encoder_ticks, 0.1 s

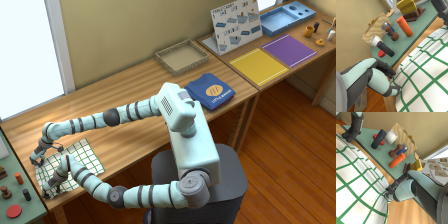R joints 66 27 -21 51 64 -71 11, 721 -189 17, 2 1 -100, 91 40 3, 0, tips 12 31 105, 17 43 106, 3 41 106. L joints 82 5 -54 45 53 -96 107, 659 -24 13, 0 0 -100, -92 -39 0, 30, tips 11 -18 104, 18 -61 105, 3 -61 105. Torso joints 189. Base. Camera 387 889 1491, -17 -66 -73, -98 19 6
2799,2350,1814,2631,2777,1240,2174,0,12,31,105,17,43,106,3,41,106,2985,2104,1429,2563,2646,957,3262,30,11,-18,104,18,-61,105,3,-61,105,189,0,0,2048

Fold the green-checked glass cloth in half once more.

2800,2350,1815,2628,2777,1241,2172,0,14,50,99,16,32,101,4,35,103,2978,2105,1427,2576,2643,949,3273,23,13,-20,104,18,-56,105,3,-56,105,189,0,0,2048
